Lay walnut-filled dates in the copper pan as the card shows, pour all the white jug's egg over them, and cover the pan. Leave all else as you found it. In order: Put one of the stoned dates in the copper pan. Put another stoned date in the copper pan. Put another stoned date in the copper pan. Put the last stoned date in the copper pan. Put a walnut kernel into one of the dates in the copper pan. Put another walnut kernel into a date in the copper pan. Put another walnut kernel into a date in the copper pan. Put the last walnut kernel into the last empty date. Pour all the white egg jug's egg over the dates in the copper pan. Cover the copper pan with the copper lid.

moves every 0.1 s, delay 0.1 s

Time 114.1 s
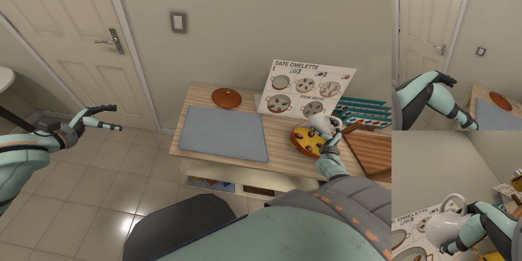C555 R655619346478505597588458522062t512502605i519578606m504576606e616595242 L439579318579545542548497412080t513510603i518411604m503411605e379591223

hold
hold
hold
hold
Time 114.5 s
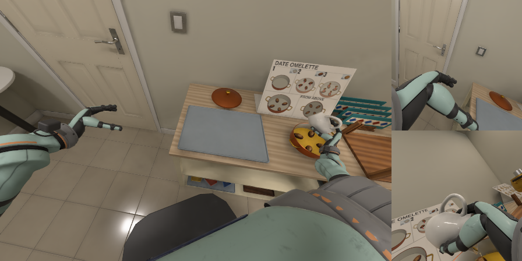C555 R655619346478505597588458522062t512502605i519578606m504576606e616595242 L439579318579545542548497412080t513510603i518411604m503411605e379591223

hold
hold
hold
hold
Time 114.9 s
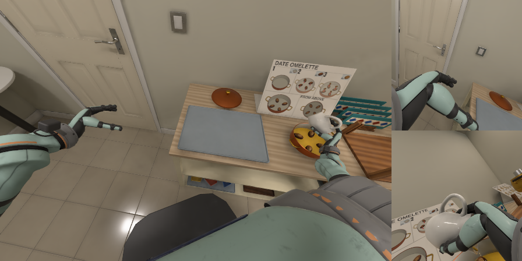C555 R655619346478505597588458522062t512502605i519578606m504576606e616595242 L439579318579545542548497412080t513510603i518411604m503411605e379591223

hold
hold
hold
Rt503529497i499494501
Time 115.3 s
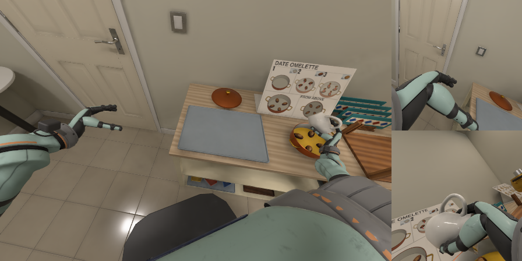C555 R655619346478505597588458522062t512502605i519578606m504576606e616595242 L439579318579545542548497412080t513510603i518411604m503411605e379591223

hold
hold
hold
hold
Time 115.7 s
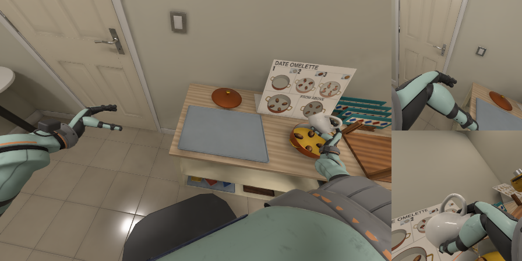C555 R655619346478505597588458522062t513502605i519578607m504576606e616595242 L439579318579545542548497412080t513510603i518411604m503411605e379591223

hold
hold
hold
hold
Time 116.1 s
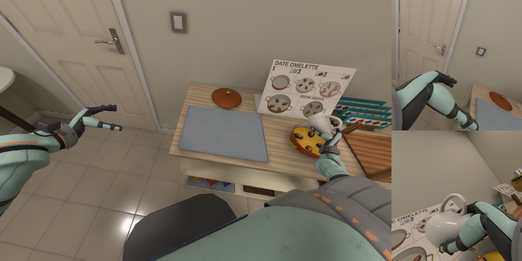C555 R655619346478505597588458522062t513502605i519578607m504576606e616595242 L439579318579545542548497412080t513510603i518411604m503411605e379591223

hold
hold
hold
Rt501529497i500494500m501480496
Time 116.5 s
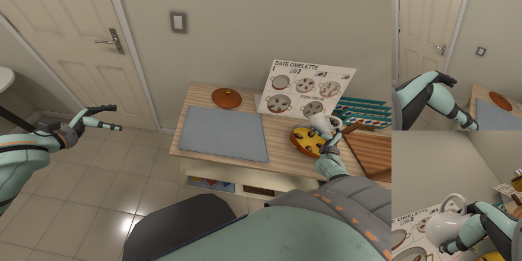C555 R655619346478505597588458522062t513502605i519578607m504576606e616595242 L439579318579545542548497412080t513510603i518411604m503411605e379591223

hold
hold
hold
hold
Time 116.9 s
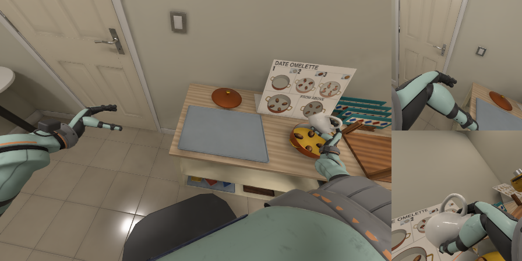C555 R655619346478505597588458522062t513502605i519578606m505576606e616595242 L439579318579545542548497412080t513510603i518411604m503411605e379591223

hold
hold
hold
hold
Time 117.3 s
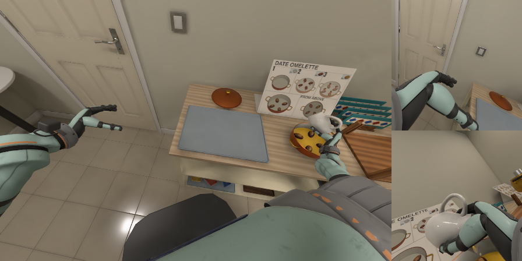C555 R655619346478505597588458522062t512502605i519578606m505576606e616595242 L439579318579545542548497412080t513510603i518411604m503411605e379591223

hold
hold
hold
Rt500529497
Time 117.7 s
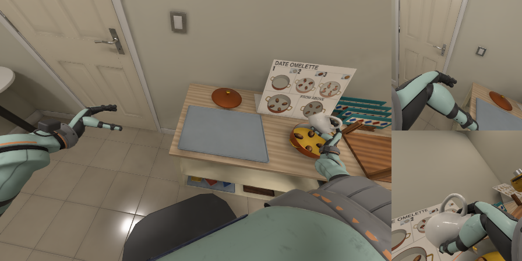C555 R655619346478505597588458522062t512502605i519578606m505576606e616595242 L439579318579545542548497412080t513510603i518411604m503411605e379591223

hold
hold
hold
hold
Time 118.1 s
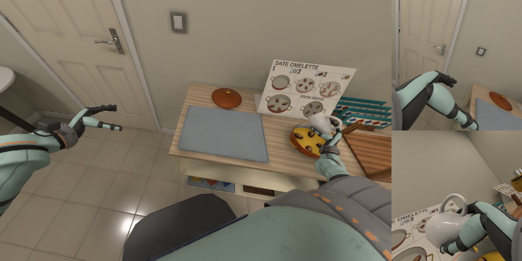C555 R655619346478505597588458522062t511502605i519578606m505576606e616595242 L439579318579545542548497412080t513510603i518411604m503411605e379591223

hold
hold
hold
hold
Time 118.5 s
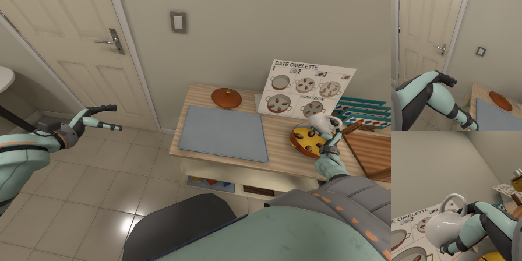C555 R655619346478505597588458522062t511502605i519578606m505576606e616595242 L439579318579545542548497412080t513510603i518411604m503411605e379591223

hold
hold
hold
Rt503529497
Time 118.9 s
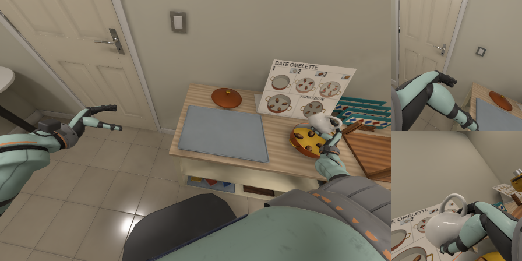C555 R655619346478505597588458522062t511502605i519578606m505576606e616595242 L439579318579545542548497412080t513510603i518411604m503411605e379591223

hold
hold
hold
hold
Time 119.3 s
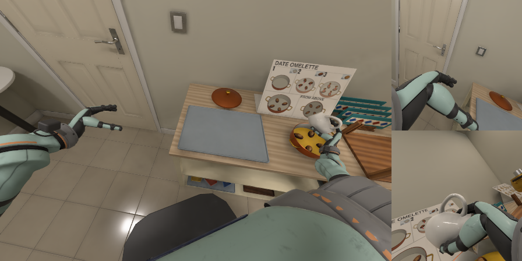C555 R655619346478505597588458522062t512502605i519578606m505576606e616595242 L439579318579545542548497412080t513510603i518411604m503411605e379591223

hold
hold
hold
hold
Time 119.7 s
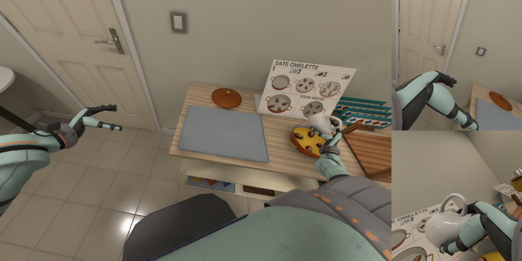C555 R655619346478505597588458522062t512502605i519578606m505576606e616595242 L439579318579545542548497412080t513510603i518411604m503411605e379591223

hold
hold
hold
hold
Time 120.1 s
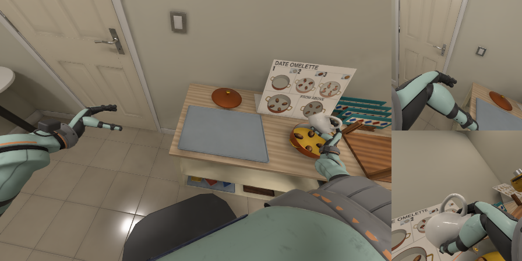C555 R655619346478505597588458522062t512502605i519578606m505576606e616595242 L439579318579545542548497412080t513510603i518411604m503411605e379591223

hold
R499497499499500499500
R497498503493500496500
R495498507487500493500
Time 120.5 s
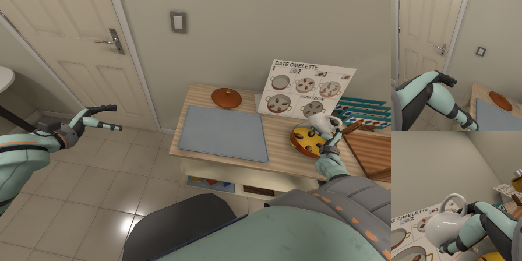C555 R655619346478508597587457523062t512502605i519578606m505576606e616595242 L439579318579545542548497412080t513510603i518411604m503411605e379591223

R495499508484500492500
R495500506483500491500
R495501505483500491500
R496501505483500491500
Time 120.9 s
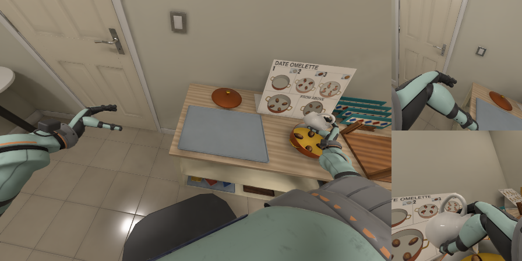C555 R653621350481534592582453534062t512502605i519578606m505576606e617593240 L439579318579545542548497412080t513510603i518411604m503411605e379591223

R496502506484500491500
R496502506484500491500
R496499505483500492500e480523510
R496496504483500492500
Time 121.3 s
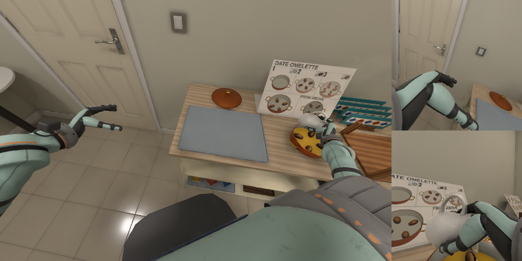C555 R652624353487558580575453546062t512502605i519578606m505576606e611600240 L439579318579545542548497412080t513510603i518411604m503411605e379591223

R497494503483500491500
R496493503484500491500
R489494501489500494500
R481496500493500496500
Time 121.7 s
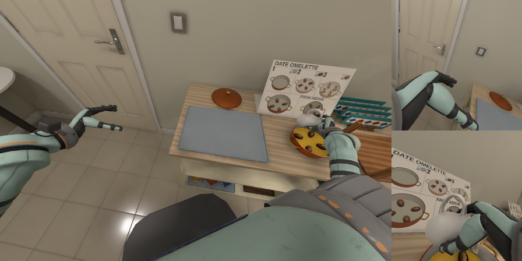C555 R650623354496578563570457558062t512502605i519578606m505576606e606606246 L439579318579545542548497412080t513510603i518411604m503411605e379591223

R473497500493499496500
R466497500492499496500
R459497499490499495500
R453497500489498494500
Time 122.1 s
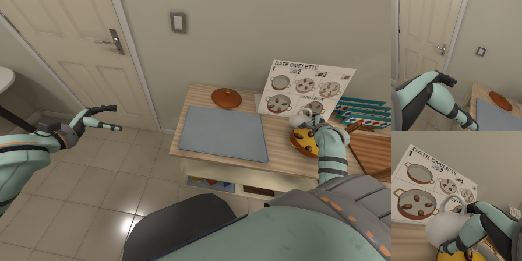C554 R638623354500584554567460563062t512502605i519578606m505576606e601610247 L439579318579545542548497412080t513510603i518411604m503411605e379591223

R448497500488497493500
R446497500487497493500
R445497501487497493500
R444498501487497493500
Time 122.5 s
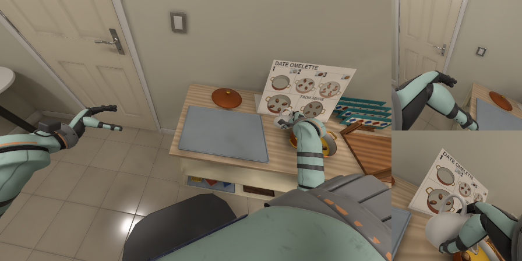C554 R616623354508593537561466572062t513502605i519578606m505576606e592616251 L439579318579545542548497412080t513510603i518411604m503411605e379591223

R444498501487497493500
R445498501488496494500
R445499501488496494500e469507523
R444499500488496493500e466506524
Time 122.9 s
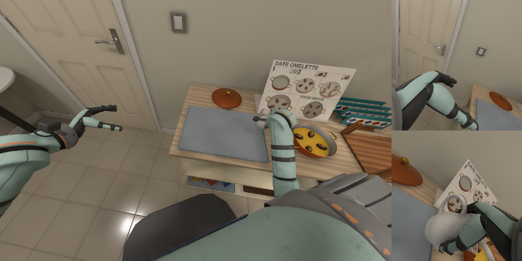C555 R593623354517597520554474580062t513502605i519578606m505576606e580621260 L439579318579545542548497412080t513510603i518411604m503411605e379591223

R443499500488496493500t500529497i500495501m500480497e464504524
R444499501488496493500e472500524
R444499501489496493500e481496525
R445499501489496493500e480494526
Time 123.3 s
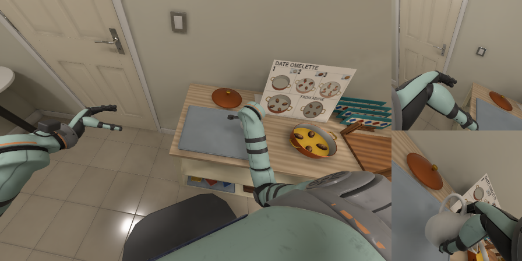C555 R569623354528596504548483586062t513503605i520578606m505576606e566622270 L439579318579545542548497412080t513510603i518411604m503411605e380591223

R446499500489496493500e470495523
R445499500490496493500e460495519
R445499500491496494500e456493515
R446499500491496494500e457491512
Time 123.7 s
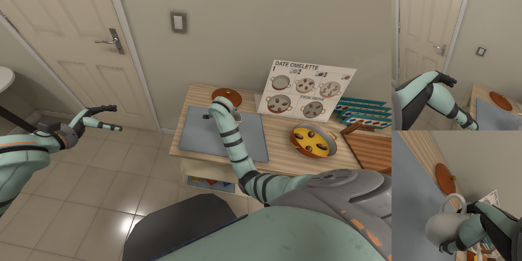C555 R546624354538592491542491590062t513503605i520579606m505577606e554620279 L439579318579545542548497412080t513510603i518411604m503411605e380591223

R449500499492496495500e461489510
R454501499494496496500e469489510
R460502500496497497500e479489512
R465506500497498498500e486490512
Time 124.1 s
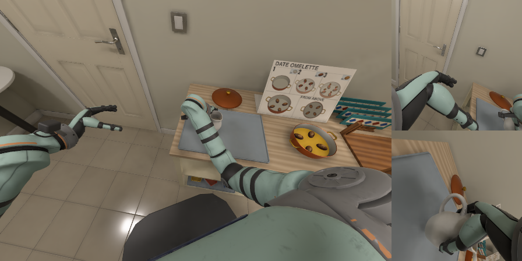C555 R524624354546587484536498593062t513503605i520579606m505577606e537616284 L439579318579545542548497412080t513510603i518411604m503411605e380591222

R472511499498498499500e492492510
R480514499e498495507
R489515499t499528497m501479496e501498505
R496514499
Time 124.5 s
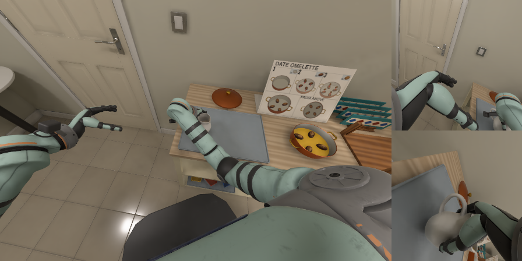C555 R513630354549585482534500594062t513503605i520579606m505577606e533613288 L439579318579545542548497412080t513510603i518411604m503411605e380591222

R500511499
R501507500
hold
hold
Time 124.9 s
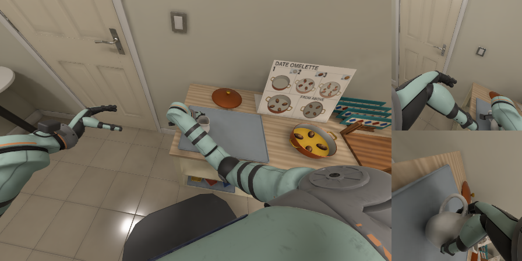C554 R512634355549586483535499594062t510503605i520579606m506577606e534613289 L439579318579545542548497412080t513510603i518411604m503411605e380591223

Rt504528497m500478496
hold
R501499500500500500500
hold
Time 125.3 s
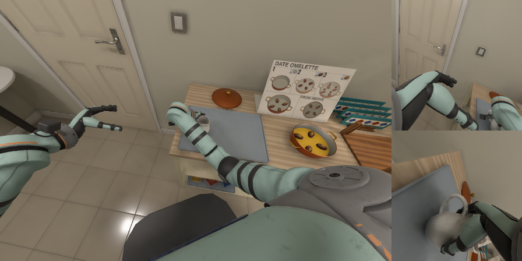C554 R512634355549586483535499594062t510503605i520578606m506577606e534613289 L439579318579545542548497412080t513510603i518411604m503411605e380591223

hold
hold
R501498500t505528497
hold
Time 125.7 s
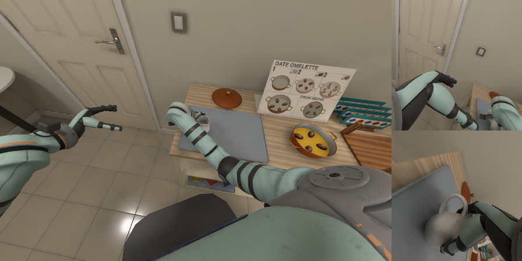C554 R512634355549586483535499594062t512503605i520579606m506577606e534613289 L439579318579545542548497412080t513510603i518411604m503411605e380591223

hold
R501499499
R501498499
hold
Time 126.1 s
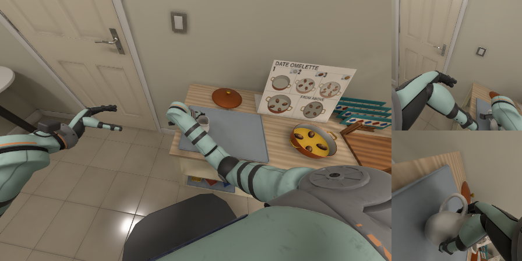C555 R512634355549586483535499594062t514503605i520579606m506577606e534613289 L439579318579545542548497412080t513510603i518411604m503411605e380591223

Rt500528497m499479496
hold
hold
Rt500516500i499497501m500488499
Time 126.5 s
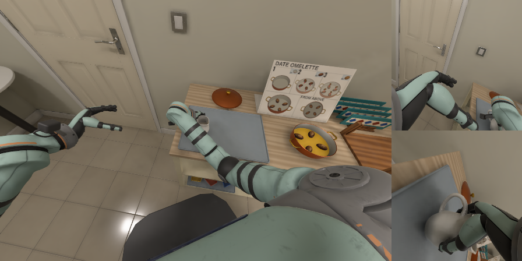C555 R512634355549586483535499594062t514503605i520579606m505577606e534613288 L439579318579545542548497412080t513510603i518411604m503411605e380591223

Rt500501500i500499500m501499500
Rt500499500i500501500m501501500
R501499500t500499500i500502500m501502500
Rt500499500m500502500
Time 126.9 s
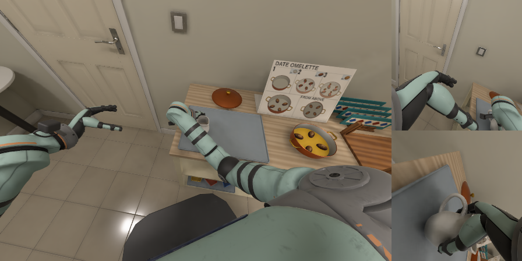C555 R512634355549586483535499594066t514501605i520580606m506578606e534613288 L439579318579545542548497412080t513510603i518411604m503411605e380591223

Rt500498500i500502500m500502500
Rt500491499i500505499m500509500
Rt499490498i500506498m500510499
Ri500505498
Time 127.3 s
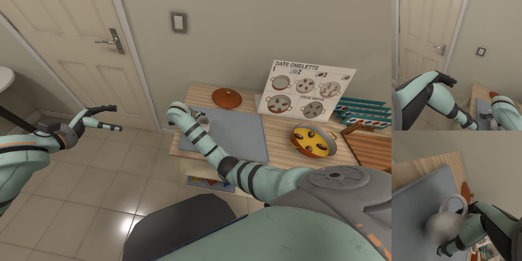C555 R512634355549586483535499594076t514496605i520584606m506584606e534613289 L439579318579545542548497412080t513510603i518411604m503411605e380591223

Rt499496499i500504499
hold
hold
hold
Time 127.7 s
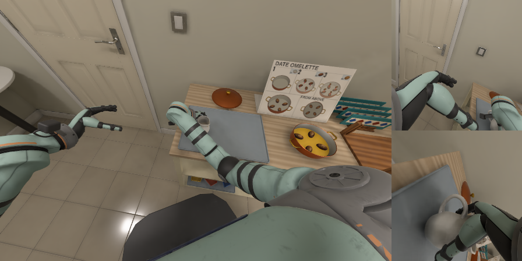C555 R512634355549586483535499594080t513490603i520587605m506590605e534613289 L439579318579545542548497412080t513510603i518411604m503411605e380591223

hold
hold
hold
R500496499
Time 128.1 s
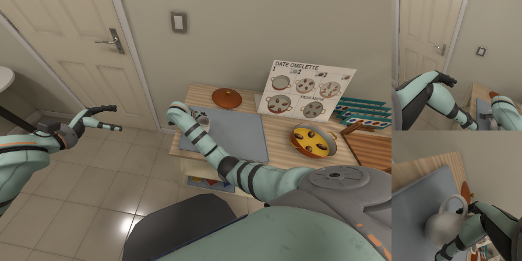C555 R512634355549586483535499594080t513490603i520588605m506590605e534613289 L439579318579545542548497412080t513510603i518411604m503411605e380591223

R496492500499500501500
R492484502
R489475504e488489512
R490467509501499501500e491485517
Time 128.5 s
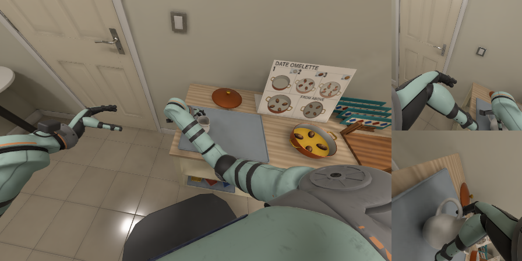C555 R509629356548586482535500594080t513490603i520588605m506590605e531611289 L439579318579545542548497412080t513510603i518411604m503411605e380591223

R495462517502498504500e493483521
R504465525502498507500e502483524
R518476533503497508500
R529486538503496509500
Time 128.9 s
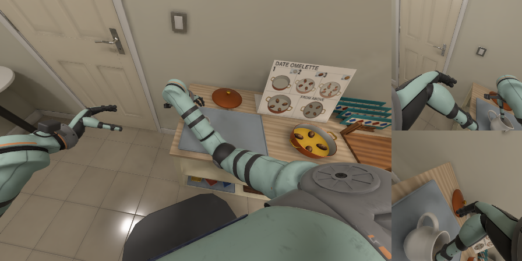C555 R509615365542590485532500595080t513490603i520588605m506590605e529605298 L439579318579545542548497412080t513510603i518411604m503411605e380591223

R534494539503496509500
R536498538503497509500
R537500537503497509500e543486520
R536500536503496509500
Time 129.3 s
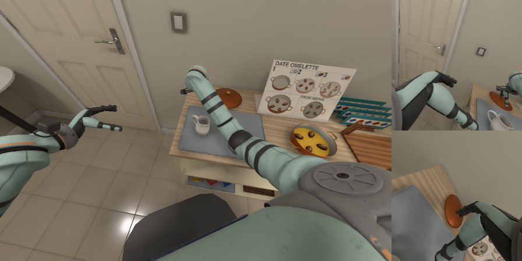C555 R522613382531595491527501596080t513490603i520588605m506590605e544600308 L439579318579545542548497412080t513510603i518411604m503411605e380591222

R535500535503496509500
R533500533503497509500
R530500530503497508500
R526500526502498506500
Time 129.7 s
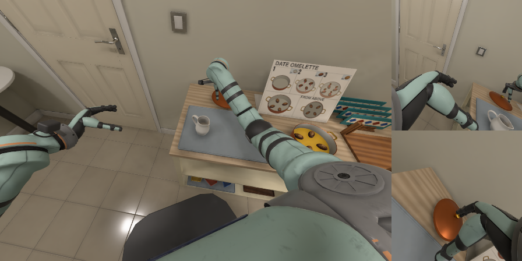C555 R537614398519598495522500597080t513490603i520588605m506590605e559593315 L439579318579545542548497412080t513510603i518411604m503411605e380591222

R522500522501498504500
R517500518501499503500
R514500513
R510499508
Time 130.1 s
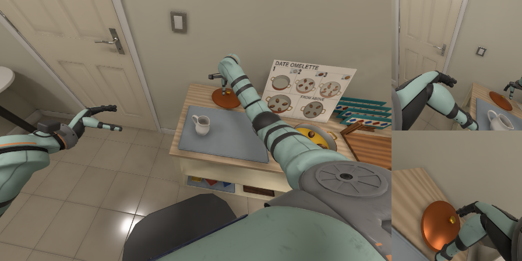C555 R545615407513599497520501598080t513490603i520588605m506590605e564586318 L439579318579545542548497412080t513510603i518411604m503411605e380591222

R504499503
hold
hold
hold
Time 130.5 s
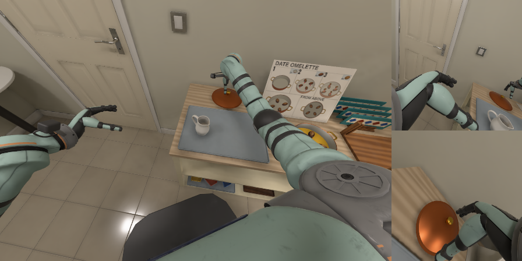C555 R547615409513599497520500598080t513490603i520588605m506590605e564584319 L439579318579545542548497412080t513510603i518411604m503411605e380591222

hold
R501499499
hold
R501499498
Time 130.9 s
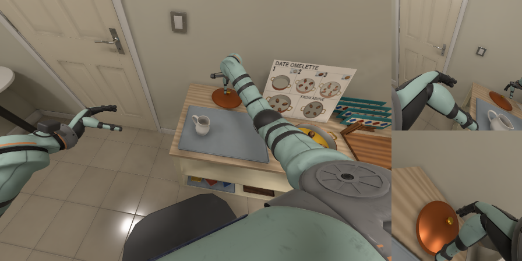C555 R547615409513599497520500598080t513490603i520588605m506590605e564584319 L439579318579545542548497412080t513510603i518411604m503411605e380591222

hold
hold
hold
hold
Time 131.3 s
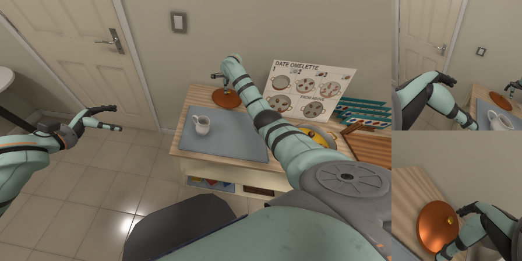C555 R547615409513599497520500598080t513490603i520588605m506590605e564585319 L439579318579545542548497412080t513510603i518411604m503411605e380591222

R500498499
hold
hold
hold
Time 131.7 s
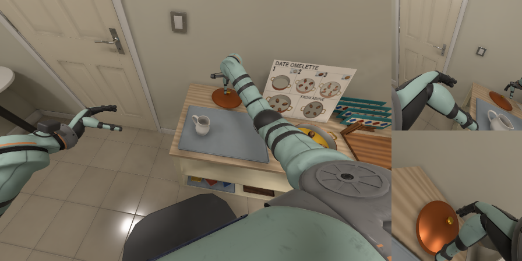C555 R547615409513599497520500598080t513490603i520588605m506590605e564585319 L439579318579545542548497412080t513510603i518411604m503411605e380591222

hold
hold
L501498500499504505500
L501497500497508511500
